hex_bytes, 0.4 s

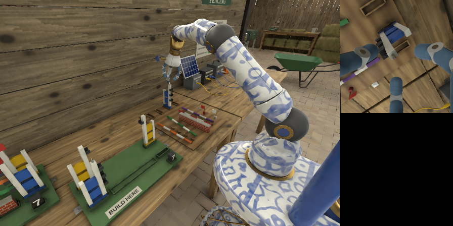R -4 329 929, -19 96 18, 24 -13 96, 51, tips 0 -33 147, 29 17 147, -29 17 147. Base. Camera 1407, 0 53 85, 100 0 0

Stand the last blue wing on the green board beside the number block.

78B7F9992800800800C528008558007B27D18018567D2801800800800
